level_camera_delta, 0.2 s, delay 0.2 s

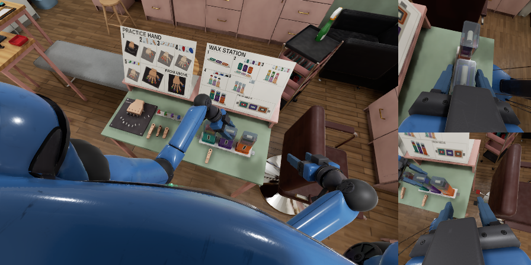R 371 602 201, -4 74 67, 100 0 7, 59. L 151 735 377, 61 76 -21, -31 -1 -95, 55. Base. Camera 902, 0 89 45, 100 0 0

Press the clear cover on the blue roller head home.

R500500500 L500504500500500500480 B500500500
